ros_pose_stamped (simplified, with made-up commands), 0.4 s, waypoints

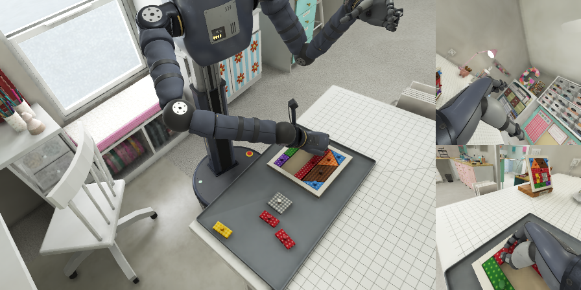R 515 105 31, -38 39 -84, 71 70 0, 2, tips 16 33 124, 16 57 126, 7 44 68, -10 41 60, -21 40 55. L 510 222 433, 31 -95 5, -91 -31 -29, 96, tips 15 12 123, 21 -106 124, 4 -106 125, -13 -107 122, -28 -104 102. Camera 957 -444 794, -63 26 -74, 51 85 -14
right_pose: {position: {x: 0.5150, y: 0.1048, z: 0.0311}, orientation: {x: -0.370, y: -0.885, z: -0.111, w: 0.261}}
right_gripper: {position: 0.0023}
right_thumb: {thumb_x: 0.0159, thumb_y: 0.0330, thumb_z: 0.1245}
right_index: {index_x: 0.0159, index_y: 0.0565, index_z: 0.1261}
right_middle: {middle_x: 0.0067, middle_y: 0.0441, middle_z: 0.0681}
right_ring: {ring_x: -0.0103, ring_y: 0.0409, ring_z: 0.0604}
right_little: {little_x: -0.0214, little_y: 0.0404, little_z: 0.0548}
left_pose: {position: {x: 0.5100, y: 0.2221, z: 0.4328}, orientation: {x: 0.491, y: -0.483, z: 0.642, w: 0.335}}
left_gripper: {position: 0.0960}
left_thumb: {thumb_x: 0.0150, thumb_y: 0.0120, thumb_z: 0.1231}
left_index: {index_x: 0.0211, index_y: -0.1056, index_z: 0.1242}
left_middle: {middle_x: 0.0040, middle_y: -0.1062, middle_z: 0.1253}
left_ring: {ring_x: -0.0126, ring_y: -0.1069, ring_z: 0.1215}
left_little: {little_x: -0.0281, little_y: -0.1044, little_z: 0.1022}

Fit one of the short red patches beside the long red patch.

right_pose: {position: {x: 0.5151, y: 0.1047, z: 0.0308}, orientation: {x: -0.370, y: -0.885, z: -0.111, w: 0.261}}
right_gripper: {position: 0.0139}
right_thumb: {thumb_x: 0.0159, thumb_y: 0.0238, thumb_z: 0.1244}
right_index: {index_x: 0.0149, index_y: 0.0668, index_z: 0.1259}
right_middle: {middle_x: 0.0067, middle_y: 0.0441, middle_z: 0.0701}
right_ring: {ring_x: -0.0103, ring_y: 0.0409, ring_z: 0.0614}
right_little: {little_x: -0.0214, little_y: 0.0404, little_z: 0.0558}
left_pose: {position: {x: 0.5101, y: 0.2221, z: 0.4328}, orientation: {x: 0.492, y: -0.484, z: 0.642, w: 0.335}}
